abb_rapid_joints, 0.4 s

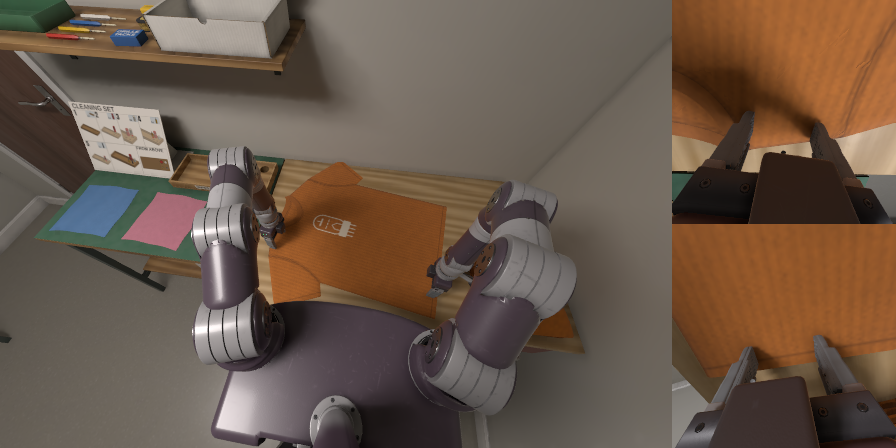R joints 20 47 43 91 -12 -1 -88, 346 -291 820, 0 1 -100, 98 -17 -1, 70. L joints 18 67 13 86 0 14 -118, 450 313 818, 0 0 -100, -99 17 0, 70. Torso joints 820. Base. Camera 12 10 1682, 53 8 -85, 15 -99 0
T_ROB_R: MoveAbsJ [20.0,47.3,43.1,91.1,-11.9,-1.2,-88.1], vmax, fine, tool0;
T_ROB_R: g_MoveTo 70.0;
T_ROB_L: MoveAbsJ [17.7,67.4,12.8,86.1,0.3,13.6,-117.8], vmax, fine, tool0;
T_ROB_L: g_MoveTo 70.0;
Set_torso [820.1];
Set_base [0.0,0.0,0.0];

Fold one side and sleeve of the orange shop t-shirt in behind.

T_ROB_R: MoveAbsJ [20.0,47.6,43.4,90.4,-11.8,-1.2,-88.2], vmax, fine, tool0;
T_ROB_L: MoveAbsJ [17.7,67.9,12.8,85.7,0.3,13.5,-117.8], vmax, fine, tool0;
Set_base [-0.2,-0.2,0.0];
